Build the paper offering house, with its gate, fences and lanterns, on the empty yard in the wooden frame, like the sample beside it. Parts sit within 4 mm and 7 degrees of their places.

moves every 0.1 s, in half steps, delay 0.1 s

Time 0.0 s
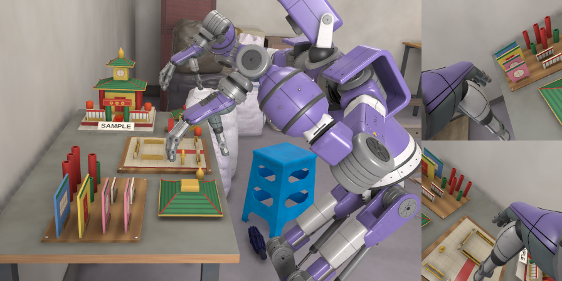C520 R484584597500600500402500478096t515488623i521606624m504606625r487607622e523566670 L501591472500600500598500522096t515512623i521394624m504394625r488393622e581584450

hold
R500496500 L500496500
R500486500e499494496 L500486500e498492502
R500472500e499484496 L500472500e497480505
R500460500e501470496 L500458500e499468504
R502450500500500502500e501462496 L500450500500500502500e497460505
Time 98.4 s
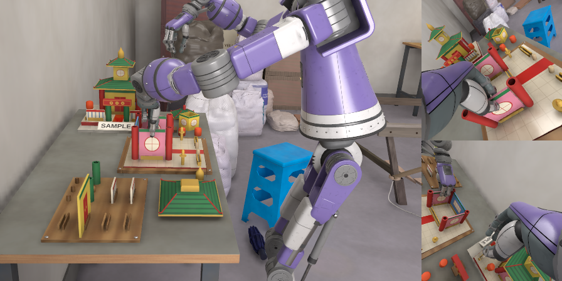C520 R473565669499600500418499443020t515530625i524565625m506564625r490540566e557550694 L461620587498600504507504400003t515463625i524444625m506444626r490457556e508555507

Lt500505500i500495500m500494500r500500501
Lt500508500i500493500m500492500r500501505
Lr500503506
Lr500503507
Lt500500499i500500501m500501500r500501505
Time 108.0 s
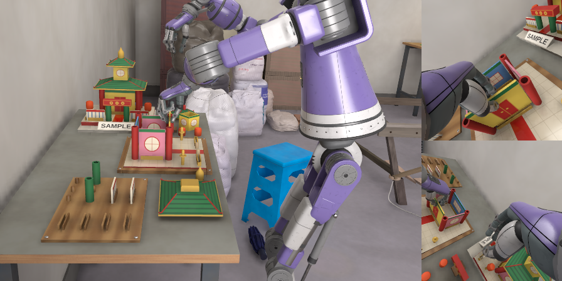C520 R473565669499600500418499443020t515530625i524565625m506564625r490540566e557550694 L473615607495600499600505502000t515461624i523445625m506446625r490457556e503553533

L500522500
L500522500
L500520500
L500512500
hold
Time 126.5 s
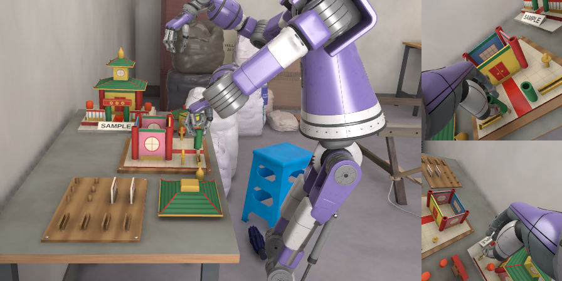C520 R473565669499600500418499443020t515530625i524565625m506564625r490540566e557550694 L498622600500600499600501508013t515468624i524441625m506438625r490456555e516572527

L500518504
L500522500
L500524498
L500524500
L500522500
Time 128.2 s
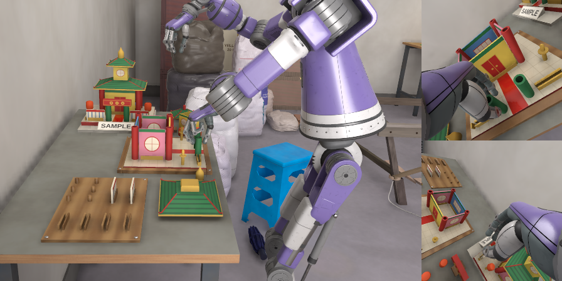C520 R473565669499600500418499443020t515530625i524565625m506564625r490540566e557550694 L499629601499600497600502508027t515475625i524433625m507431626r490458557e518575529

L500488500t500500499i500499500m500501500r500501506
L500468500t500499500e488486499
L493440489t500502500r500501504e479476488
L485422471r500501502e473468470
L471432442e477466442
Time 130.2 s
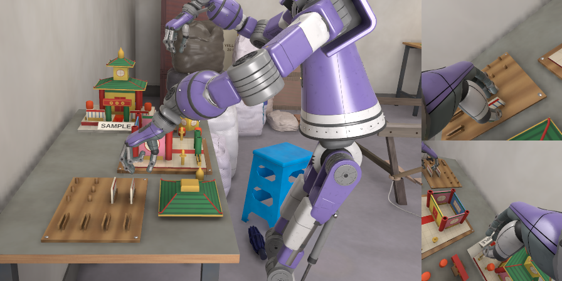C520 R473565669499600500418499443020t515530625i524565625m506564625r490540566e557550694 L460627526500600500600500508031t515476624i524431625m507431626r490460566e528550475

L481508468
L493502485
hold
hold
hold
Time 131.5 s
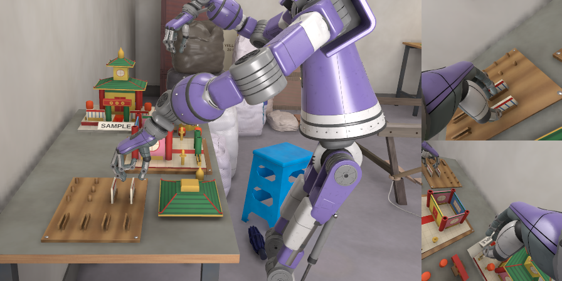C520 R473565669499600500418499443020t515530625i524565625m506564625r490540566e557550694 L456628520500600500600500508031t515476624i524431625m507431626r490460566e529548473

L500528500t500495500i500504500m500506500
L498532500t500496500i500504500m500505500
L498526500t500496500i500504500
L500520500t500499500i500502500m500501499
Lt500496499i500502500m500503499r500500499
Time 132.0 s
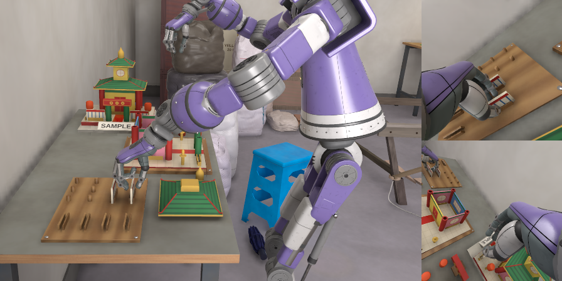C520 R473565669499600500418499443020t515530625i524565625m506564625r490540566e557550694 L456635520500600500600500508016t515469624i524437625m507439626r490460566e529552475

L500504500t500498500m499500500r500500499
Lt500498500m500501500
Lt500494498i500503499m500503499r500500498
Lt499500500i500501500m500499500r500500501
Lr500500501
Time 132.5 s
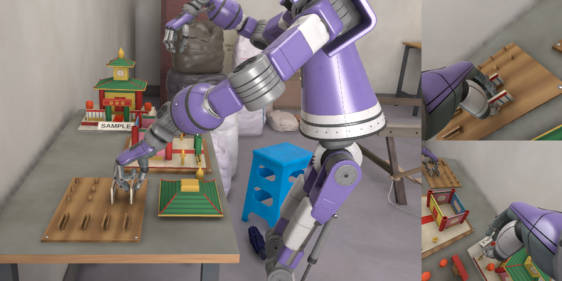C520 R473565669499600500418499443020t515530625i524565625m506564625r490540566e557550694 L456636520500600500600500508009t516464623i524440625m506441625r490460565e529552475

hold
L500498498
Lt500501500
hold
hold
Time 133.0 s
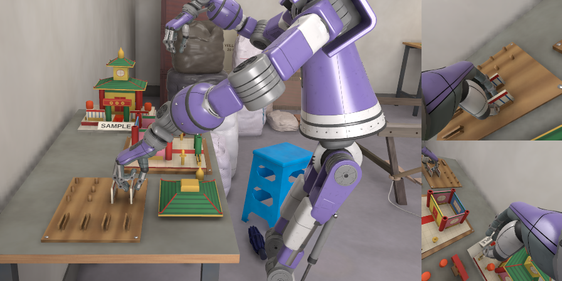C520 R473565669499600500418499443020t515530625i524565625m506564625r490540566e557550694 L456636520500600500600500508013t515467624i524439625m506439625r490460566e529552475

hold
hold
Lt500497500i500503500m500503500
Lt500496500i500504500m500505500
Li500505500
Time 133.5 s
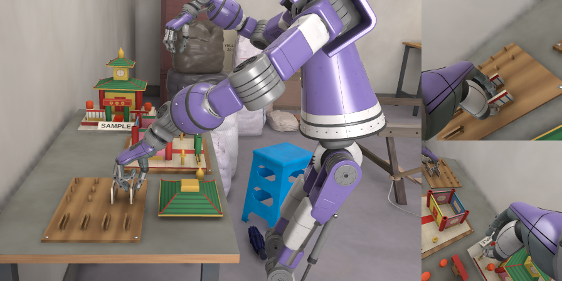C520 R473565669499600500418499443020t515530625i524565625m506564625r490540566e557550694 L456636520500600500600500508011t515466624i524441625m506440625r490460566e529552475

Lt500496500i500505500m500505500
Lt500496500i500505500m500505500
Li500505500m500505500
Lt500498499i500501499m500501499
Lt501492497i499503498m500502498r500500498
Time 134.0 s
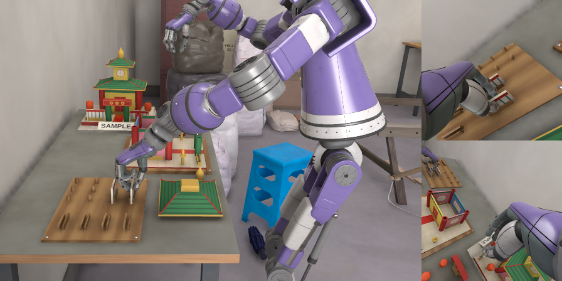C520 R473565669499600500418499443020t515530625i524565625m506564625r490540566e557550694 L456636520500600500600500508002t515464625i524446626m506446626r490460566e529552475

Lt502486495i498505498m500504497r500500497
Lt502486495i498506498m500506497
Lr500500497
Li499507497m499507497r500500497
hold
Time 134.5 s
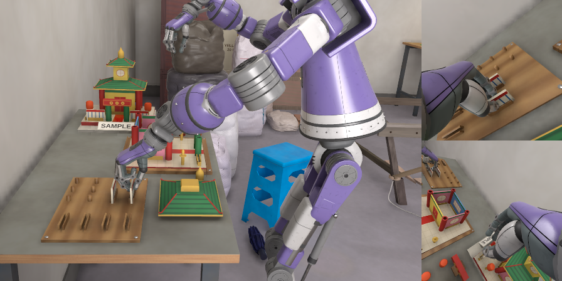C520 R473565669499600500418499443020t515530625i524565625m506564625r490540566e557550694 L456636520500600500600500508000t515461624i523446625m507446625r490460562e529552475

Lr500500497
hold
L500496500
L500478500r500499498
L500454500
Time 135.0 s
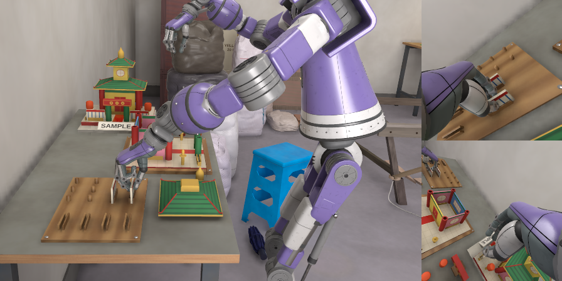C520 R473565669499600500418499443020t515530625i524565625m506564625r490540566e557550694 L456636520500600500600500508000t515462624i524446625m506446625r490459559e529552475

L500424502502500500500
L503402510r500499499e502452476
L508394527e497454484
L518408551e490470497
L527432576r500499499e477490514
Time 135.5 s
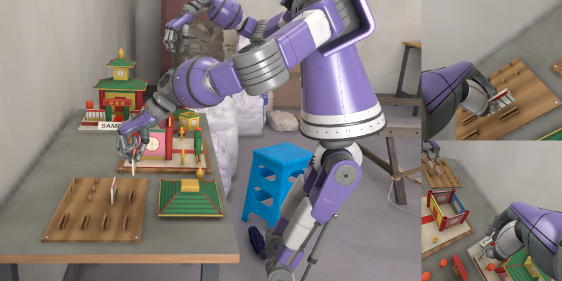C520 R473565669499600500418499443020t515530625i524565625m506564625r490540566e557550694 L457616522500600500600500508000t515462624i524446625m506446625r490458557e530543470

L534458595
L537474605
L537484605
L538488611e450526567
L538490611e448524575
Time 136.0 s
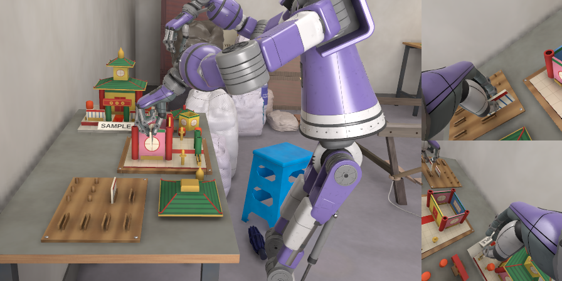C520 R473565669499600500418499443020t515530625i524565625m506564625r490540566e557550694 L466605548500600500600500508000t515462624i524446625m506446625r490457556e521545478

L538490607e451524581
L540490609e456526590
L538488609e460524596
L538488607e465520601
L540492611e469522607
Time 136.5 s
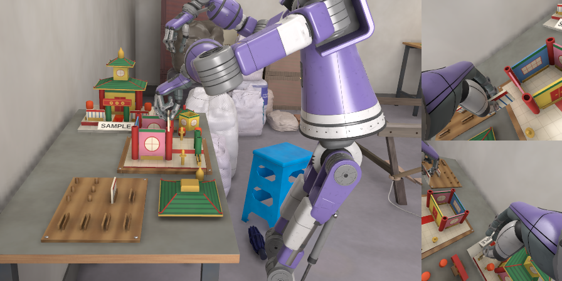C520 R473565669499600500418499443020t515530625i524565625m506564625r490540566e557550694 L475602573500600500600500508000t515462624i524446625m506446625r490457556e509552500

L538488611e478518610
L538488607e486512612
L540490607e494508613
L540490607e500506612
L540492609e508502614
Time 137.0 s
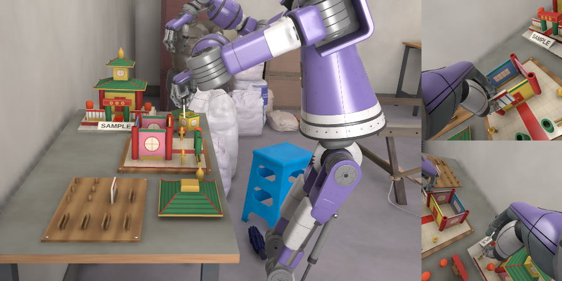C520 R473565669499600500418499443020t515530625i524565625m506564625r490540566e557550694 L486599604500600500600500508000t515462624i524446625m506446625r490457556e504556528

L538502609e512494611
L535518601e521496601
L529550584e529512582
L521580558e537528555
L511604531e540548527
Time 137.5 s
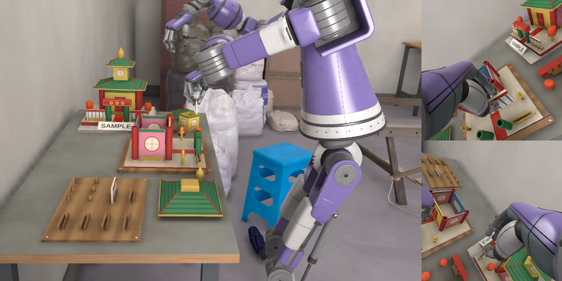C520 R473565670499600500418499443020t515530625i524565625m506564625r490540566e557550694 L495605629500600500600500508000t515462624i524446625m506446625r490457556e508556554

L503604510e543558506
L502590500e542560496
L500560498e534546495
L500530498
hold
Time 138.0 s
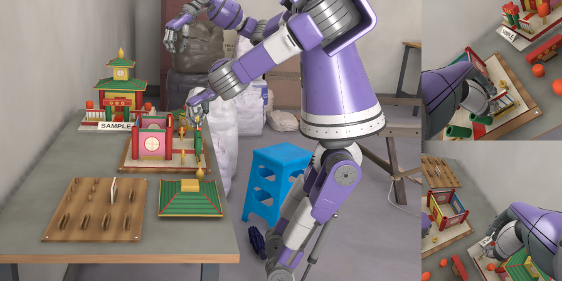C520 R473565669499600500418499443020t515530625i524565625m506564625r490540566e557550694 L496626632500600500600500508000t515462624i524446625m506446625r490457556e518568558

L498502498
hold
L500502498
L502502496498500504500
L501504494497500506500
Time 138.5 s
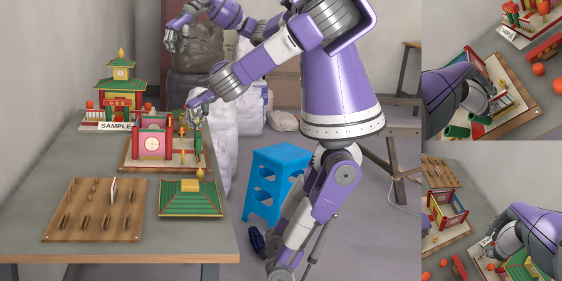C520 R473565669499600500418499443020t515530625i524565625m506564625r490540566e557550694 L496626631500600500600500508000t515462624i524446625m506446625r490457556e519569558

L501504492497500506500
L499504494498498504500e510512497
L500510496e516518497
L500518500e518518498
L500524500
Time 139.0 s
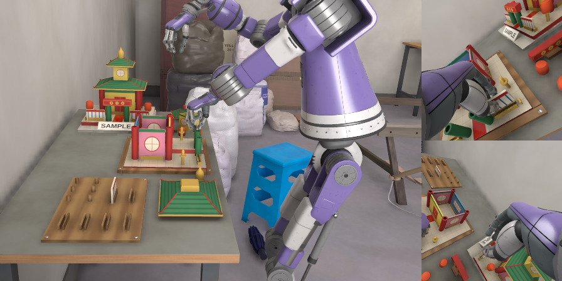C520 R473565669499600500418499443020t515530625i524565625m506564625r490540566e557550694 L496628630496600498600504509000t515462624i524446625m506446625r490457556e521572557

L502526500
L500526500500500502500
L500522502
L500512500
hold
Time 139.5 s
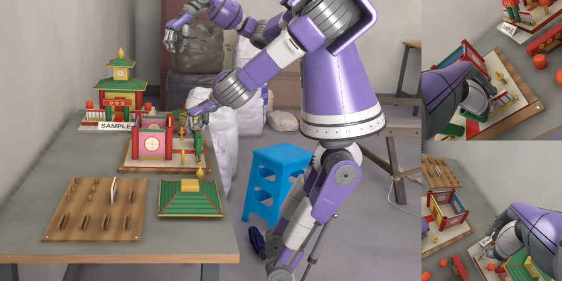C520 R473565669499600500418499443020t515530625i524565625m506564625r490540566e557550694 L496634630495600499599505509000t515462624i524447625m506446625r490457556e524574558

hold
Lt501488496
Lt500494498i499503499m500503498
Lt500501500i500499500m500499500
hold
Lt500501500i500498500m500498500
L500500500t500502500i500498500m500498500
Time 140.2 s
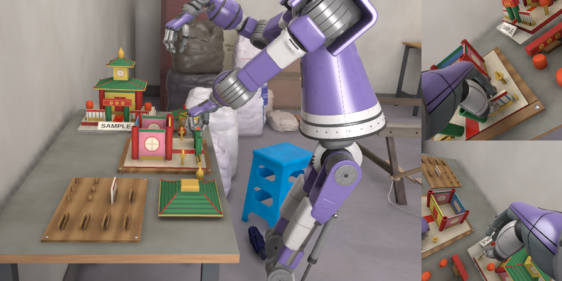C520 R473565669499600500418499443020t515530625i524565625m506564625r490540566e557550694 L496634630495600499599505509003t515463624i524446625m506445625r490457556e524574558

Lt500503500i500497500m500497500
Lt500507500i500492500m500492500r500502504
Lt500505500r500503506
Lr500502508
Lt500501500
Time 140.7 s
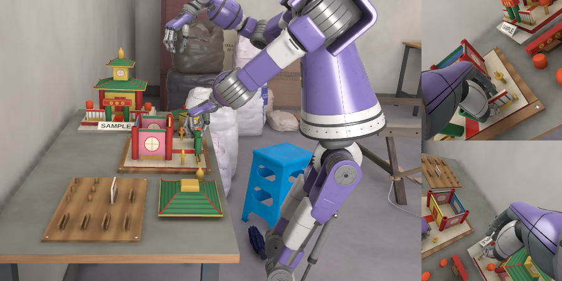C520 R473565669499600500418499443020t515530625i524565625m506564625r490540566e557550694 L496634630495600499599505509016t515469624i524438625m506438625r490459559e524574558

L500498500r500500504
L500484500
L500464498m500501500
L498434498
L497406494e467472489
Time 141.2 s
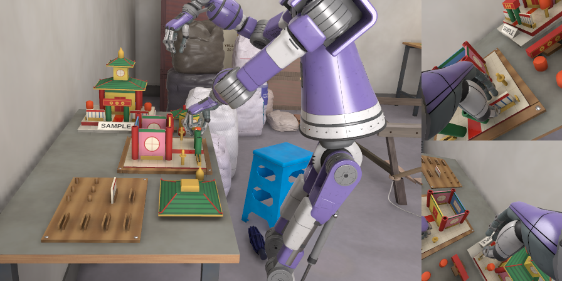C520 R473565669499600500418499443020t515530625i524565625m506564625r490540566e557550694 L496632630495600499599505509019t515470624i524436625m506436625r490460565e523574557

L488398475e458466474
L478408450500500498500e450464454
L463436425e448462428
L456464406e456470408
L451488396e471482394
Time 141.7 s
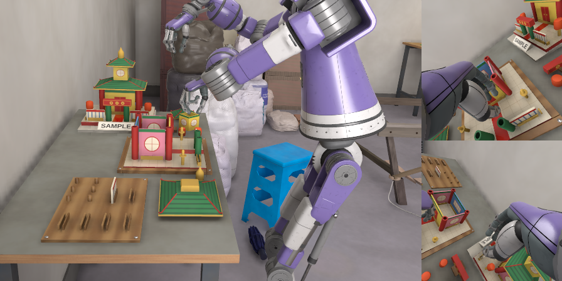C520 R473565670499600500418499443020t515530625i524565625m506564625r490540566e557550694 L493610623495600499600505509018t515470624i524436625m506437625r490460566e512566548

L450502392500500498500e484490391
L451506394e493490392
L449506394500500498500e501484394
L449506394e507482397
L448504392500500498500e517484398
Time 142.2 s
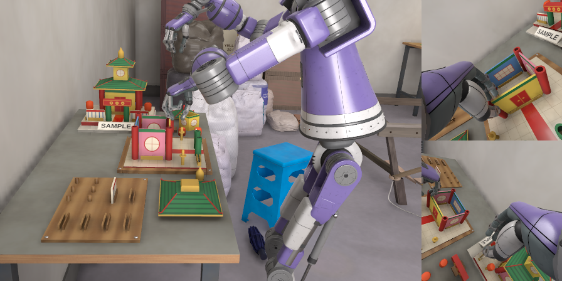C520 R473565669499600500418499443020t515530625i524565625m506564625r490540566e557550694 L479608594496600499600504509018t515470624i524436625m506437625r490460566e508562521

L451506394e524488404
L453506396500500498500e526482411
L453508396e527476417
L451506394e529470421
L451506396e530470429
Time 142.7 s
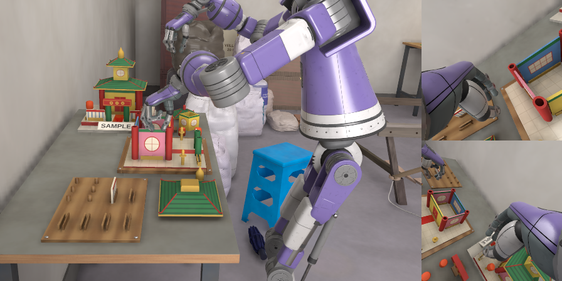C520 R473565669499600500418499443020t515530625i524565625m506564625r490540566e557550694 L466610567498600499600502508018t515470624i524436625m506437625r490460566e514557496

L448504392502500498500
L451506394
L451506394
L451510398
L451520398e519480470
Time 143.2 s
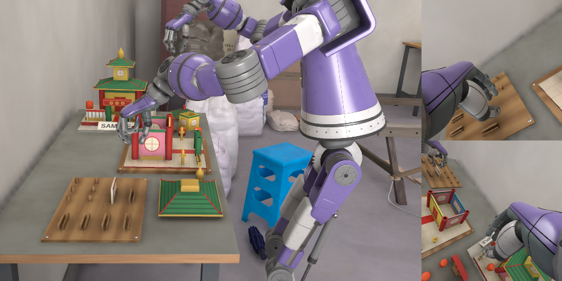C520 R473565669499600500418499443020t515530625i524565625m506564625r490540566e557550694 L455611542499600500600501508018t515470624i524436625m506437625r490460566e522550480

L460546413
L468570431500500500500
L482578457
L490562481
L498536496
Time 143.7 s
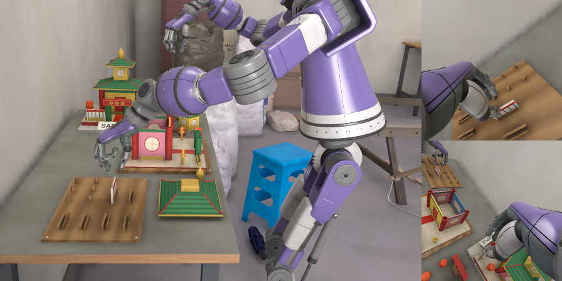C520 R473565669499600500418499443020t515530625i524565625m506564625r490540566e557550694 L444622520500600500600500508018t515470624i524436625m506437625r490460566e525550477

L500514502
hold
hold
L500516500t500499500i500501500m500501500
L500530500t500496500i500505500m500504500
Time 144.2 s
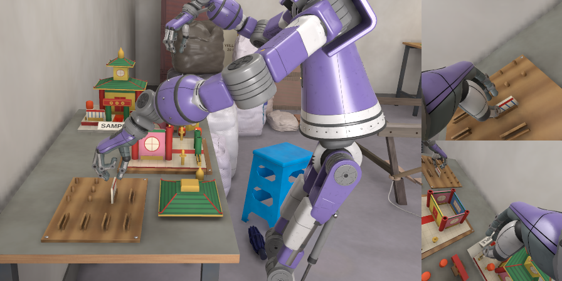C520 R473565669499600500418499443020t515530625i524565625m506564625r490540566e557550694 L444628519499600500600501508018t515470624i524436625m506437625r490460566e525553479

L500534500m500504500
L500528500t500496500i500505500m500505500
L500520500t500496500i500505500m500505500
L500512502i500505500m500505500
Lt500496500i500505500m500505500
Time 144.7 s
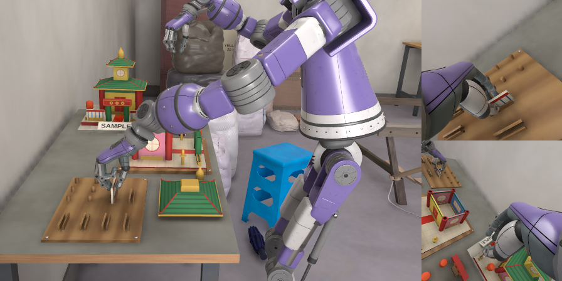C520 R473565669499600500418499443020t515530625i524565625m506564625r490540566e557550694 L444635519500600500600500508008t515465624i524442625m506443625r490460566e525556481

Lt500496500i499505500m500505500
Lt501498499i499501499m500501499
Lt501492497i499503498m500502498r500500499
Lt502487495i499505497m500504497r500500497
Lt501487495m499506497
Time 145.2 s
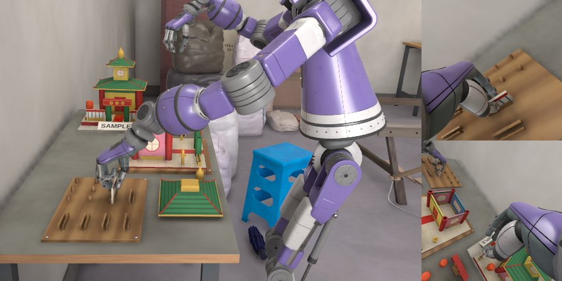C520 R473565669499600500418499443020t515530625i524565625m506564625r490540566e557550694 L444636519499600500600501508002t515463624i524446625m506446625r490460565e525556482

L500498500i498506498r500500497
L500482500t501488496r500500497
L504462504e499476484
L520448526r500500497
L543450550500500498500
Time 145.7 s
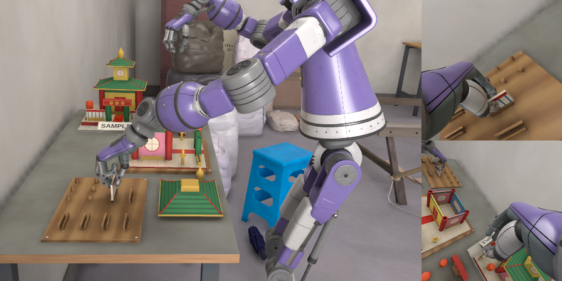C520 R473565669499600500418499443020t515530625i524565625m506564625r490540566e557550694 L444632520499600500600501508000t515462623i523446625m506446625r490460561e525554480

L561462573r500499497
L569476582
L570484586
L572484588r500499499e492518521
L572484588e486520527
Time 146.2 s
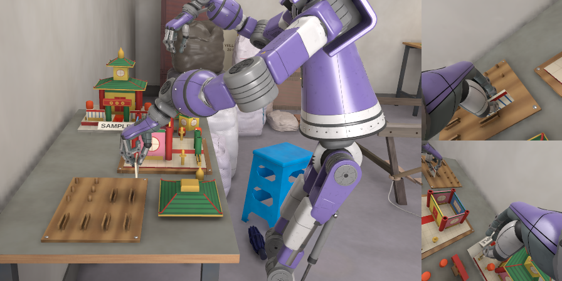C520 R473565669499600500418499443020t515530625i524565625m506564625r490540566e557550694 L457624535500600500600500508000t515462623i523446625m506446625r490459557e526555479

L570482588e485524533
L570486586r500499499e484530542
L570484586e482532550
L574486588e481536558
L572484586e482536566
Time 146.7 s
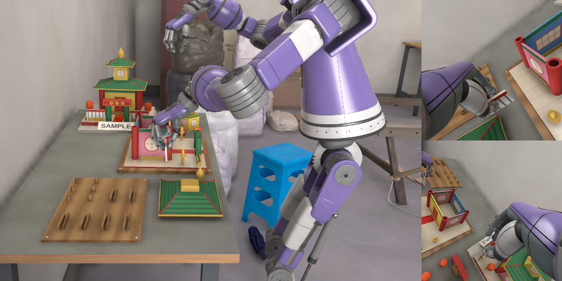C520 R473565669499600500418499443020t515530625i524565625m506564625r490540566e557550694 L475619557500600500600500508000t515462623i523446625m506446625r490457556e522561488

L572484588e484536574
L570490584e489536579
L563516577e499540576
L554542566e508542568
L534554541e514532543
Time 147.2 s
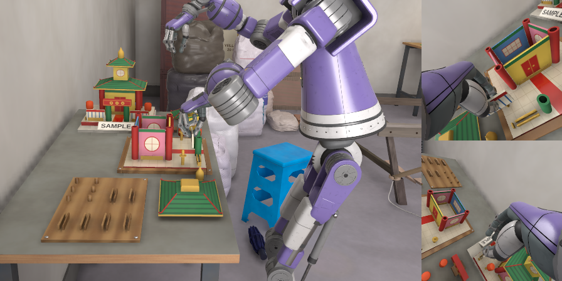C520 R473565669499600500418499443020t515530625i524565625m506564625r490540566e557550694 L493616579500600500600500508000t515462623i523446625m506446625r490457556e519571507

L516548519t500489496
L504528504
L500512500
hold
hold
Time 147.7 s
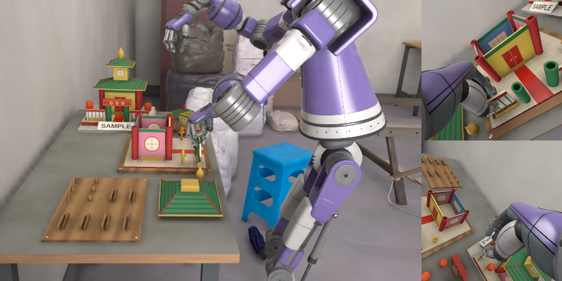C520 R473565669499600500418499443020t515530625i524565625m506564625r490540566e557550694 L499626586500600500600500508000t514462623i523446625m506446625r490457556e522576512

L500502502500500504500
L503504506501500510500
L503504508501500510500
L503506508501500508500
L500510504
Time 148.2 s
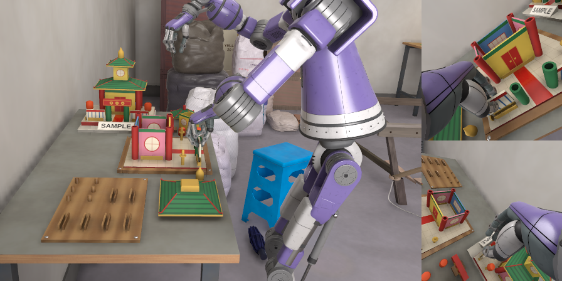C520 R473565669499600500418499443020t515530625i524565625m506564625r490540566e557550694 L499627587495600500600505508000t514462623i523446625m506446625r490457556e523577513

L500518502
L500522500
L500524500
L500522498
L500520500
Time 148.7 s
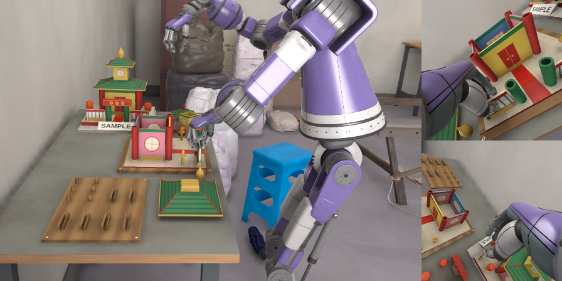C520 R473565669499600500418499443020t515530625i524565625m506564625r490540566e557550694 L499631588494600501599506508000t514462623i523446625m506446625r490457556e524578514

L500514500
hold
hold
L500500500t501492497i499505498m500505497
L500498500t500497499i500502499m500502499
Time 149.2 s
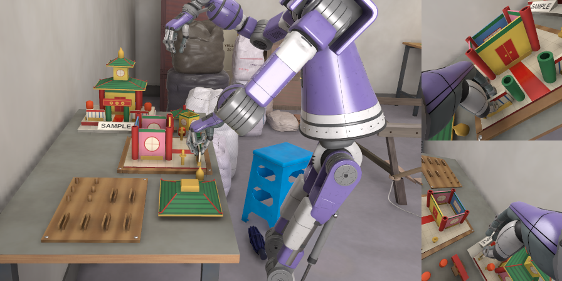C520 R473565669499600500418499443020t515530625i524565625m506564625r490540566e557550694 L499634588494600501599506508000t514462623i523446625m506446625r490457556e525579514

Lt500501500i500499500m500499500
Lt500501500i500498500m500498500
Lt500501500i500498500m500498500
Lt500502500i500497500m500497500
Lt500506500i500493500m500493500r500501502
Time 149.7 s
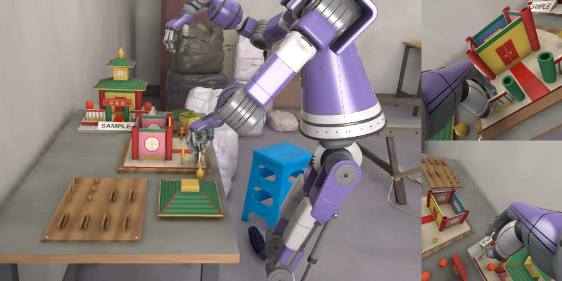C520 R473565669499600500418499443020t515530625i524565625m506564625r490540566e557550694 L499634588494600501599506508005t514464624i523444625m506444625r490457556e525579514

Li500492500m500493500r500501505
Lt501504500m500494500r500503506
R502504500500498500500t500497499i500502500m500503500 L500498500r500502506
R504520498500492498500t500492500i500508500m500509500 L500482500t501501500r500501505e490492497
R506542495500484498500t500490500i500509500m500510500 L500462498500502500500r500500504e484486495
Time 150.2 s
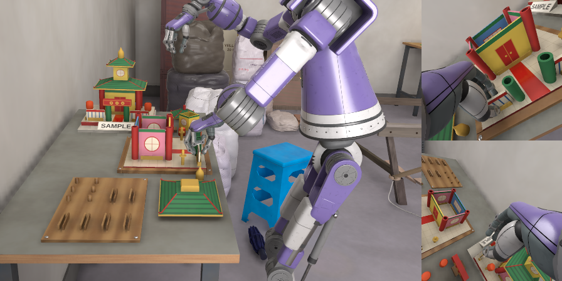C520 R474565669499600500418499442022t515528624i524566625m506566625r490540566e557550694 L499633588494600501599506508019t515469624i523436625m506436625r490460563e525579514

R507574491500474500500 L497432492500506500500m501500500e479476486
R511598489500466500500 L493410485500510500500e474466474
R515610487500460500500 L487406471500520500500e472452452
R515612487500460500500 L482418457498530498500
R513610485500460500500 L479438448498536498500
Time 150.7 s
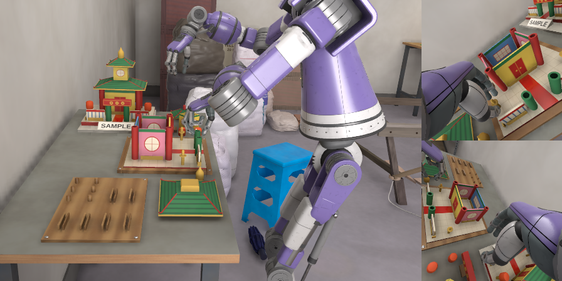C520 R476587667500600500437500422040t515519624i524574625m506574625r490540566e559557692 L498614584493600502600507497019t515470624i523436625m507436625r490460566e519572508

R515610485500460500500 L479454446498538498500
R515610487502460500500 L479462446498538496500
R515614489502458500500 L479462446498538496500
R513614487500460502500 L479462444498538496500
R511606487500466502500 L479464444500538498500e531424421
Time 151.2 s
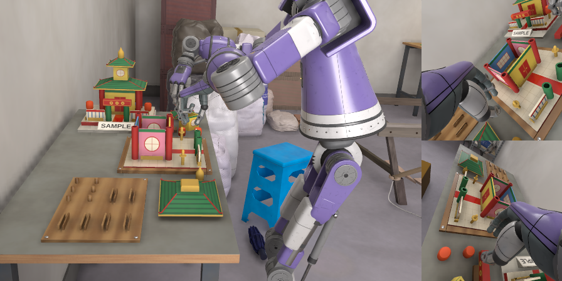C520 R480613664500600500465500406040t515519624i524574625m506574625r490540566e557566685 L493603571496600501594504467019t515470624i523436625m507436625r490460566e520556486

R507588491500478500500 L479462444500538498500
R504562498502488500500 L479462444500538498500
R500532500 L479462446498538496500
R500512500 L477462446498540496500
L477462446498538498500
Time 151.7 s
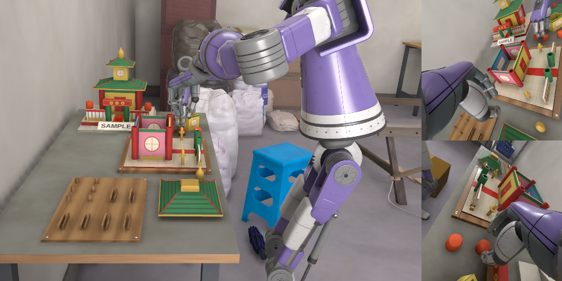C520 R481633662500600500482500402040t515519624i524574625m506574625r490540566e553571678 L488594557498600501578502438019t515470624i523436625m507436625r490460566e529538469

L479466448500536498500
L486474459500528498500
L490480473500520498500
L495490486500512498500
L497496494
